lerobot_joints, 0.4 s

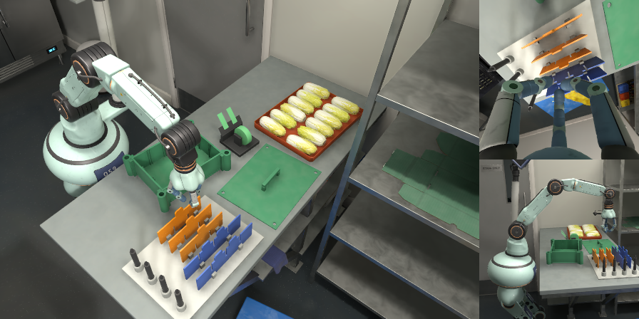R joints 4 30 67 1 75 -38, 579 -39 245, 0 0 -100, 83 55 0, 13, tips 0 -21 144, 10 6 143, -10 6 143. Torso joints 281. Base. Camera 1104 -469 1152, -42 53 -74, 78 63 1
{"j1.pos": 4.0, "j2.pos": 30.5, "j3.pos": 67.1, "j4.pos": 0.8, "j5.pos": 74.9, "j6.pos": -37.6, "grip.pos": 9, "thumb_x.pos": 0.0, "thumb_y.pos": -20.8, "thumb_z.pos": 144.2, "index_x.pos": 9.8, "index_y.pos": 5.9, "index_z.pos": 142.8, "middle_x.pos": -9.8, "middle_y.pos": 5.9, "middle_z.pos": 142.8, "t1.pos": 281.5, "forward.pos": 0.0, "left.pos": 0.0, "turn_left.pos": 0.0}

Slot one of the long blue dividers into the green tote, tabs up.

{"j1.pos": 4.8, "j2.pos": 37.8, "j3.pos": 57.6, "j4.pos": 0.5, "j5.pos": 77.1, "j6.pos": -26.4, "grip.pos": 18, "thumb_x.pos": 0.0, "thumb_y.pos": -21.3, "thumb_z.pos": 146.9, "index_x.pos": 18.2, "index_y.pos": 10.3, "index_z.pos": 146.8, "middle_x.pos": -18.2, "middle_y.pos": 10.2, "middle_z.pos": 146.8, "t1.pos": 281.5, "forward.pos": -0.2, "left.pos": 0.2, "turn_left.pos": 0.0}
